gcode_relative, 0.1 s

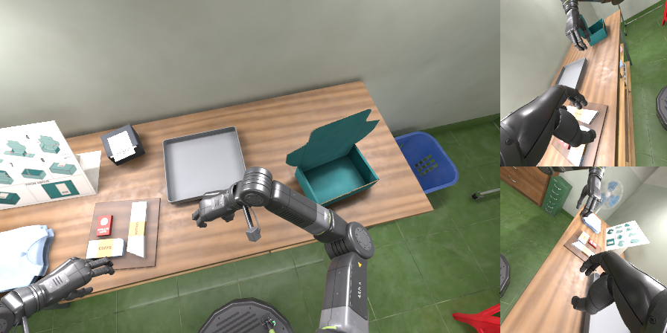R 457 -166 177, 3 8 -100, 34 94 9, 52, tips 15 14 124, 23 80 125, 6 81 126, -10 40 66, -21 39 60. L 457 174 176, 3 -8 -100, -34 94 -8, 52, tips 15 -13 125, 23 -80 125, 6 -80 125, -10 -40 66, -21 -39 59. Base. Camera 241 -186 910, 40 -18 -90, -46 -89 -3

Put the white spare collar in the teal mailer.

T1 G91 G1 X6.5 Y11.3 Z-1.3 A0.3 B-0.3 C0.0 S55.0
T1 M100 (thumb) 0.0 -2.9 0.0
T1 M100 (index) 0.1 3.3 0.0
T1 M100 (middle) 0.0 2.7 0.1
T2 G91 G1 X0.5 Y2.5 Z1.0 A-0.1 B-0.6 C4.0 S54.0
T2 M100 (thumb) -0.1 1.8 0.0
T2 M100 (index) 0.0 -1.8 0.0
T2 M100 (middle) 0.1 -2.1 0.1
